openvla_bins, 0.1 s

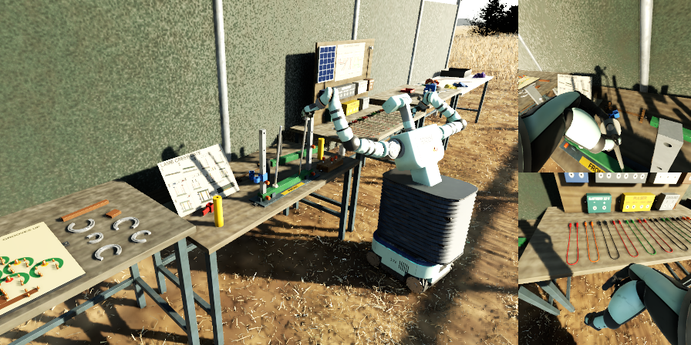R 1100 -395 2353, -48 88 -3, -21 -9 97, 30, tips 13 10 105, 13 69 106, 5 36 62. L 277 -318 1849, -4 57 82, 99 -7 10, 16, tips 13 -19 104, 13 -60 106, 5 -37 57. Base. Camera 883, -2 -91 -41

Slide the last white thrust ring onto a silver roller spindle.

128 128 128 128 128 128 94 128 128 128 128 128 128 128 128 128 128 128 128 128 128 128 5 128 128 128 128 128 128 128 128 128 128 128 128
